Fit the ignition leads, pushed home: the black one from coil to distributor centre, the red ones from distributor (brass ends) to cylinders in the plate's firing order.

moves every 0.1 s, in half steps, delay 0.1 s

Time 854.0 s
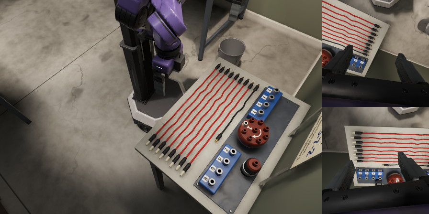C560 R501636349500600500547500588094e495560430 L567631425500600500547500588094e574579509

hold
B500500498
B500500493
B500500485
B500500477
R496500498 B500500469
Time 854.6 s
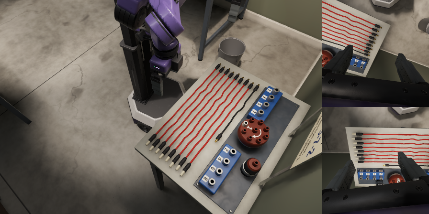C560 R498635348500600500549500587094e494560430 L566631424500600500549500587094e575579507

B500500462
L498500499 B500500456
L498500499 B500500450
B500500444
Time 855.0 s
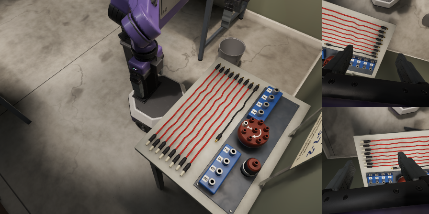C560 R486636347500600500556500583094e488560428 L560631416500600500556500583094e576579497

L498500499 B500500437
R497500501 B500500432
B500500428
B500500424
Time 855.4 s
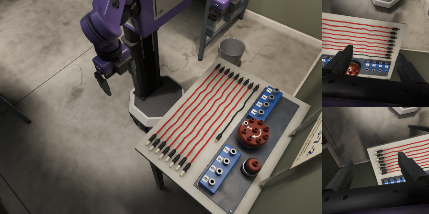C560 R459635349500600500571500570094e478560428 L545631402500600500571500570094e577579480

B500500420
B500500417
L497498501 B500500416
B500500414
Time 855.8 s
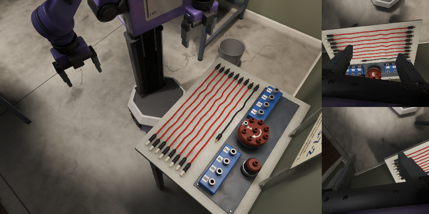C560 R427636358500600500586500552094e464560430 L524631389500600500586500552094e572579458

R499500502 B500500413
B500500412
B500500413
B500500414
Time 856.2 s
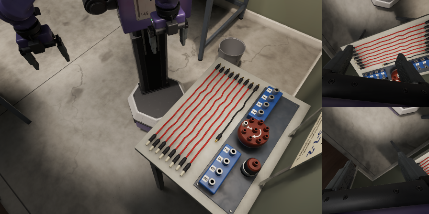C560 R397636375500600500596500529094e451560436 L498631382500600500596500529094e562579436

B500500415
B500500418
B500500421
B500500425
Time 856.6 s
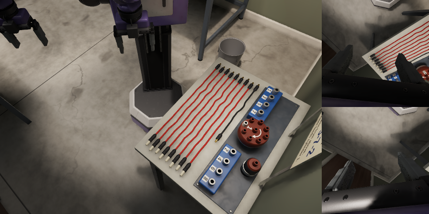C560 R375636396500600500600500507094e439560445 L475631380500600500600500507094e547579417

B500500429
L503500499 B500500434
B500500440
B500500446
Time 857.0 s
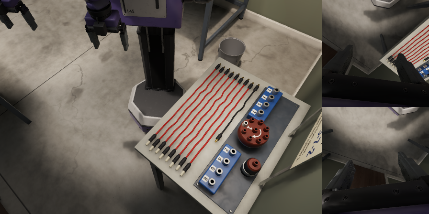C560 R356636424500600500599500483094e432560454 L450631385500600500599500483094e531579405

R501500498 B500500452
B500500458
B500500465
R501498498 B500500472
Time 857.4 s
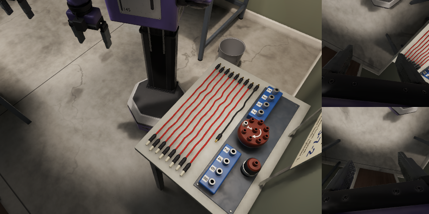C560 R349636440500600500596500471094e427560462 L437631390500600500596500471094e519579398

L503500499 B500500480
R504498497 B500500487
B501500495
L503500499 B507500499
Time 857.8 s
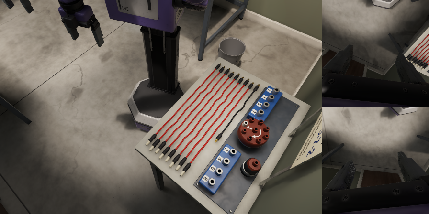C560 R346636451500600500593500463094e426560465 L430631393500600500593500463094e514579396

R501500498 B520500501
B535500501
B548500501
B556500500
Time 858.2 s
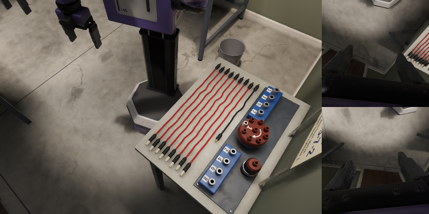C560 R344635445500600499593500463094e423560458 L428630388499600499593500463094e511579389

B561500500
B563500500
B560500500
B554500500
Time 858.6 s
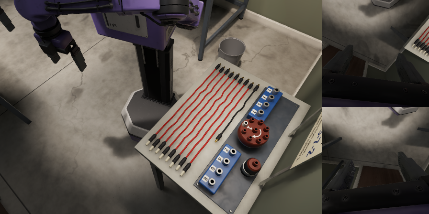C560 R334636420500600500593500463094e414560435 L418631363500600500593500463094e502579366

B544500500
B531500500
B516500500
B505500503
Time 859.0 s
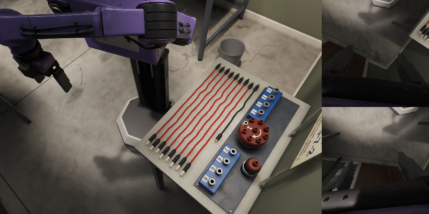C560 R326636401500600501593500463094e407560417 L410631344500600501593500463094e495579348

B499500509
B499500517
B500500527
R500502491 L500502491 B500500536
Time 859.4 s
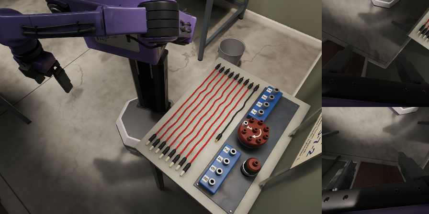C560 R327635400500600500594500465094e407560415 L412631344500600500594500465094e496579348

R500502491 L502502492 B500500544
B500500550
R504496502 B500500557
B500500564
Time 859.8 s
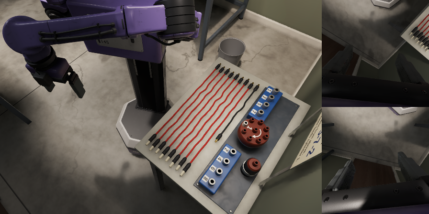C560 R332636385500600500597500475094e410560409 L422631338500600500597500475094e507579353

B500500570
B500500575
B500500578
R502500501 L504500502 B500500582
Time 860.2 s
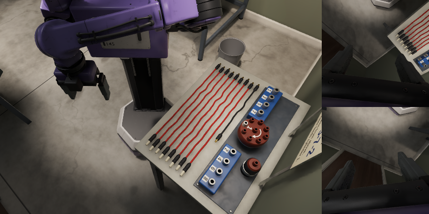C560 R347636358500600500600500497094e417560399 L445631333500600500600500497094e523579364

B500500584
R502500501 B500500586
B500500585
B500500585
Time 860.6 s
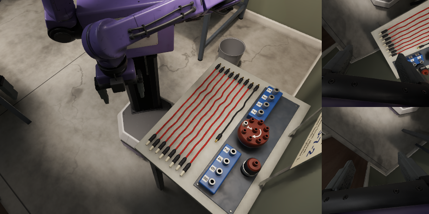C560 R369636333500600500598500521094e428560390 L471631332500600500598500521094e539579381

B500500584
B500500582
B500500578
L500498500 B500500573
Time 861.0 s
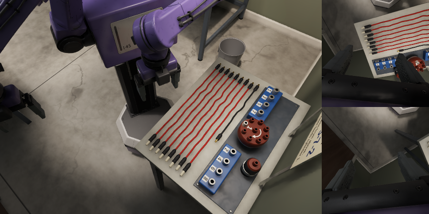C560 R398636313500600500590500544094e440560383 L496631338500600500590500544094e551579402

B500500568
R497500501 B500500563
B500500556
B500500549
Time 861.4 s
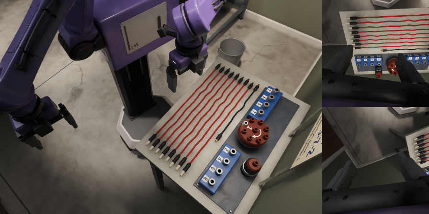C560 R424636303500600500579500561094e452560380 L516631347500600500579500561094e556579420

L497500501 B500500541
R497500501 B500500533
L496500498 B500500524
B500500516
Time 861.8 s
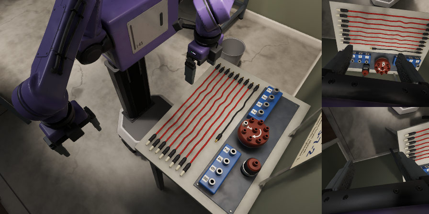C560 R440636300500600500572500570094e459560379 L526631354500600500571500570094e558579432

R496500500
L498500499
hold
hold
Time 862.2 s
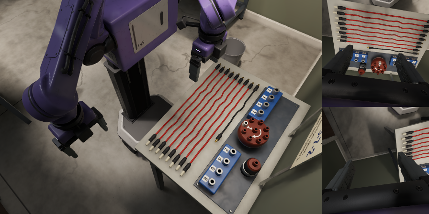C560 R445636299500600500569500573094e461560379 L529631356500600500569500573094e558579435

hold
hold
hold
R499504502502502501500
R500512504505504503500e495498493
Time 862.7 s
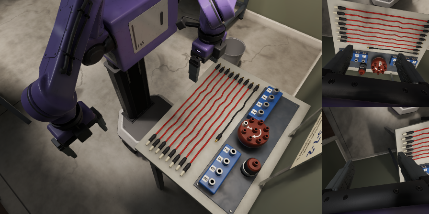C560 R445636299500600500569500573094e461560379 L529631356500600500569500573094e558579435

R502528513512508507500e489496483
R506546519519514511500e480494471
R508562527526518514500e473492458
R511574534530522521500e465492447
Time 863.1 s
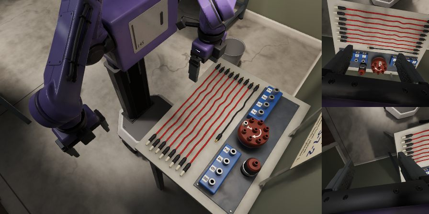C560 R445640301496600507573498569094e459560377 L529631356500600500569500573094e558579435

R515580540531524526500e457492437
R521584546528524532500e449496431
R527582547523522533500e443500425
R538578548516520534500e437504420
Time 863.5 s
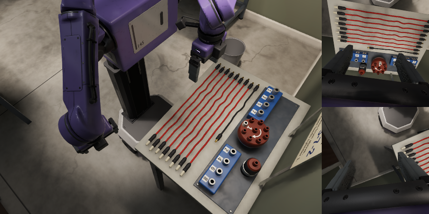C560 R447652307486596523580497560094e453558368 L529631356500600500569500573094e558579435

R549570543506516531500e432510417
R562562536494514527500e427516417
R575550530485514519500e424524417
R588538523476516510500e423530421
